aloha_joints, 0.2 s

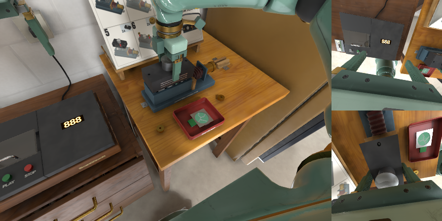R joints 115 44 -102 99 130 -103 -7, 535 -223 124, 0 -1 -100, -100 -6 0, 76. L joints 120 23 -86 78 151 -130 105, 557 114 265, 0 0 -100, 0 -100 0, 110. Torso joints 231. Base. Camera 179 -33 454, 52 -26 -81, -45 -89 0
[2.101, 0.395, -1.506, 1.368, 2.636, -2.267, 1.830, 1.00, 2.006, 0.762, -1.783, 1.726, 2.262, -1.795, -0.125, 0.69, 0.231, 0.000, 0.000, 0.000]

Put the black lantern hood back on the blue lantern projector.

[2.101, 0.396, -1.506, 1.368, 2.635, -2.267, 1.830, 1.00, 2.004, 0.764, -1.783, 1.725, 2.260, -1.795, -0.128, 0.60, 0.231, 0.000, 0.000, 0.000]
